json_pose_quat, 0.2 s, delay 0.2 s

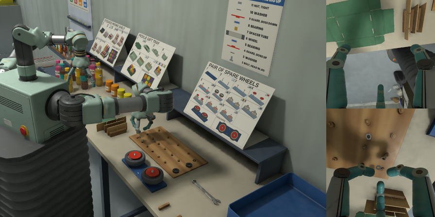R 507 -186 51, -1 0 -100, -79 61 0, 31, tips 0 -23 133, 21 12 132, -20 12 133. L 478 193 250, 0 0 -100, 0 -100 0, 142, tips 0 82 147, 71 -41 147, -71 -41 147. Base. Camera -640 -1026 923, 76 46 -46, 54 -84 4
{"right": {"position": [0.507, -0.186, 0.051], "rotation": [0.003, 0.440, -0.898, -0.001], "gripper": 0.031, "thumb": [0.000, -0.023, 0.133], "index": [0.021, 0.012, 0.132], "middle": [-0.020, 0.012, 0.133]}, "left": {"position": [0.478, 0.193, 0.250], "rotation": [0.001, -1.000, 0.000, 0.001], "gripper": 0.142, "thumb": [0.000, 0.082, 0.147], "index": [0.071, -0.041, 0.147], "middle": [-0.071, -0.041, 0.147]}, "base": [0.000, 0.000, 0.000]}

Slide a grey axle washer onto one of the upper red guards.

{"right": {"position": [0.517, -0.180, 0.028], "rotation": [-0.002, 0.470, -0.883, 0.001], "gripper": 0.030, "index": [0.020, 0.011, 0.133]}, "left": {"position": [0.479, 0.193, 0.250]}}
